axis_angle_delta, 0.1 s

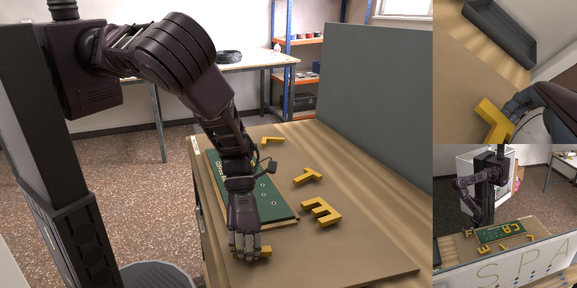R 73 -520 889, 0 0 -100, -71 -70 0, 45, tips 13 7 105, 17 65 106, 3 65 106, -11 63 103, -23 61 92. Base. Camera -273 -765 1341, 66 61 -45, 65 -75 -7

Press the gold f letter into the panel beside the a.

position: 0.1 0.0 0.8; rotation: 0.12 -0.08 0.99 0.5; gripper: 3.2; thumb: -0.1 0.9 -0.1; index: 0.0 -0.2 -0.1; middle: 0.1 -0.2 -0.1; ring: 0.0 -0.2 -0.1; little: 0.0 0.1 0.0
base: 0.0 0.0 0.0
